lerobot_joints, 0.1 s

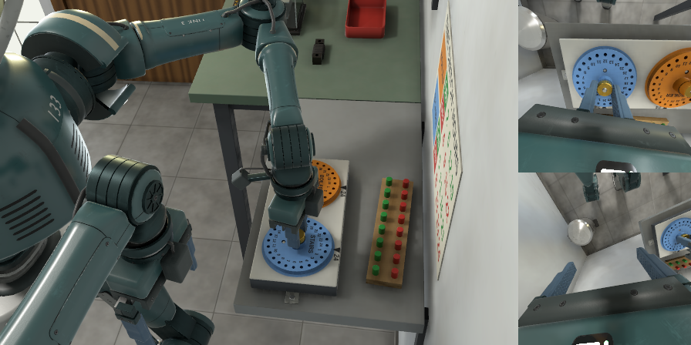R joints 102 34 -79 119 -73 100 -92, 344 -92 247, 0 0 -100, 0 100 0, 110. L joints 82 48 -92 112 -98 85 -116, 416 183 70, 0 0 -100, 2 100 0, 26. Torso joints 415. Base. Camera 653 -405 885, -31 62 -72, 93 36 -9
{"right_j1.pos": 101.5, "right_j2.pos": 33.8, "right_j3.pos": -79.3, "right_j4.pos": 119.0, "right_j5.pos": -73.1, "right_j6.pos": 100.0, "right_j7.pos": -92.4, "right_grip.pos": 100, "left_j1.pos": 82.0, "left_j2.pos": 47.6, "left_j3.pos": -92.0, "left_j4.pos": 112.1, "left_j5.pos": -98.0, "left_j6.pos": 84.8, "left_j7.pos": -116.4, "left_grip.pos": 24, "t1.pos": 414.8, "forward.pos": 0.0, "left.pos": 0.0, "turn_left.pos": 0.0}

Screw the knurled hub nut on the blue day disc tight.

{"right_j1.pos": 101.5, "right_j2.pos": 33.8, "right_j3.pos": -79.3, "right_j4.pos": 119.0, "right_j5.pos": -73.1, "right_j6.pos": 100.0, "right_j7.pos": -92.4, "right_grip.pos": 100, "left_j1.pos": 82.2, "left_j2.pos": 47.6, "left_j3.pos": -92.2, "left_j4.pos": 112.1, "left_j5.pos": -98.0, "left_j6.pos": 84.7, "left_j7.pos": -123.8, "left_grip.pos": 12, "t1.pos": 414.8, "forward.pos": -0.1, "left.pos": 0.0, "turn_left.pos": 0.0}
